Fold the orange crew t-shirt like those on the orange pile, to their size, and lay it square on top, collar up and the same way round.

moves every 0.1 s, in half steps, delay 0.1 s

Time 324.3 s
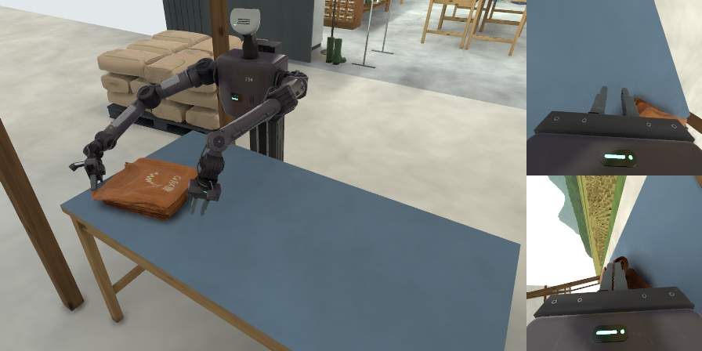C535 R319726553528529408491596527002e358670664 L433718507466594494408466483025e512632561

R504490505493500498500
R506494505496500499500
hold
hold
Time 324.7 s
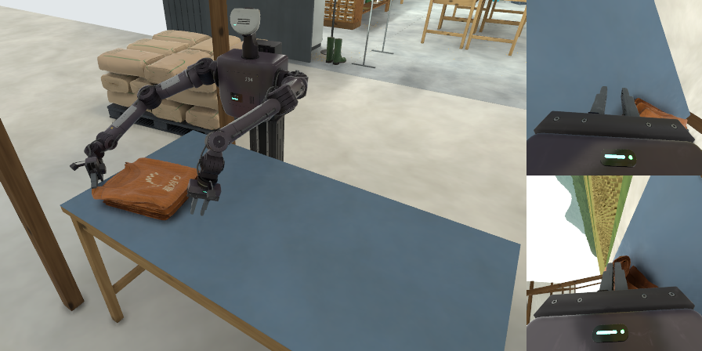C535 R319724554528524407493597523002e358671666 L433718507466594494408466483025e512632561

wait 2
R503498503
R504498507
R504498511497500499500
R506496513
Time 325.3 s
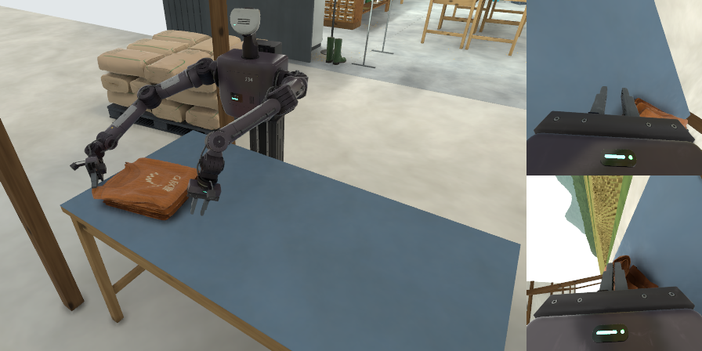C535 R319724555528524407493597523002e358671667 L433718507466594494408466483025e512632561

R507496517497500499500
R508496519496500499500
R508498519
R508496519496502499500
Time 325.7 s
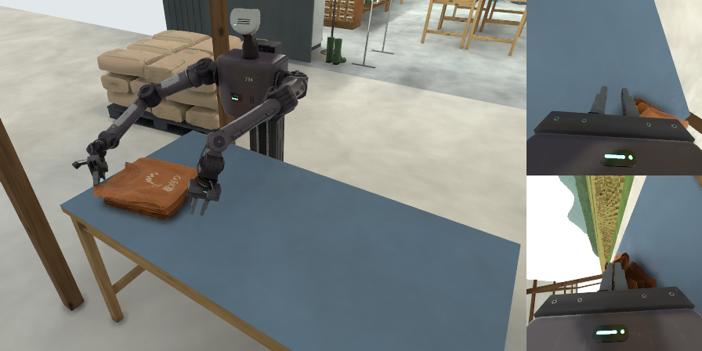C535 R320723558528522407494598521002e357671671 L433718507466594494408466483025e512632561

R508494519
R508498519497500499500
R508496519
R508498519497500499500
